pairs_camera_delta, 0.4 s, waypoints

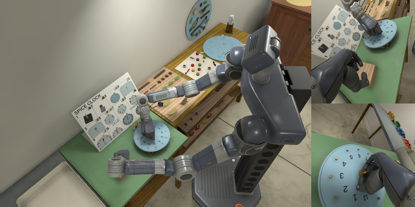R -24 191 1464, 7 63 78, 23 75 -62, 13, tips 18 27 107, 18 66 108, 7 44 74, -10 40 66, -21 39 60. L -142 307 1234, 7 63 77, 6 77 -63, 9, tips 17 -30 106, 18 -64 108, 7 -44 74, -10 -40 66, -21 -39 60. Base. Camera 1296, -7 -63 -77

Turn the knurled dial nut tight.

R: position x=+0 y=+0 z=-2 rotation rx=-0.1 ry=-2.7 rz=-3.2 grip=-13 thumb thumb_x=+1 thumb_y=+16 thumb_z=-8 index index_x=+3 index_y=-16 index_z=-9 middle middle_x=+0 middle_y=+0 middle_z=-3 ring ring_x=+0 ring_y=+0 ring_z=-3 little little_x=+1 little_y=+0 little_z=-3 | L: position x=+0 y=+0 z=+0 grip=+1 thumb thumb_x=+0 thumb_y=+0 thumb_z=+0 index index_x=+0 index_y=+0 index_z=+0 middle middle_x=+0 middle_y=+0 middle_z=+0 ring ring_x=+0 ring_y=+0 ring_z=+0 little little_x=+0 little_y=+0 little_z=+0 | base forward=+0 left=+0 turn_left=+0.0
